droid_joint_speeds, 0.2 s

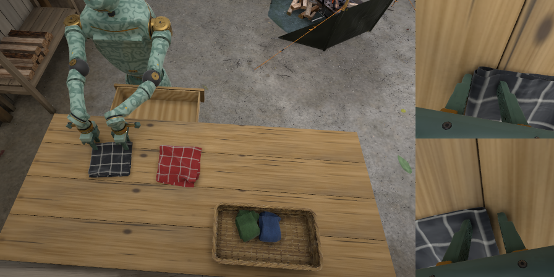R joints 103 -14 -78 8 101 -95 -46, 723 -78 797, 16 2 -99, -98 -12 -16, 39. L joints 92 0 -51 37 84 -113 -19, 712 82 797, 12 1 -99, 99 10 12, 39. Torso joints 157. Base. Camera 1249 525 1900, -48 -2 -88, -6 100 1

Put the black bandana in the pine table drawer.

[-0.04, 0.15, 0.01, 0.24, -0.01, -0.05, 0.15, 0.65, 0.01, -0.02, -0.01, -0.04, -0.01, 0.02, -0.02, 0.65, 0.001, 0.000, 0.000, 0.00]
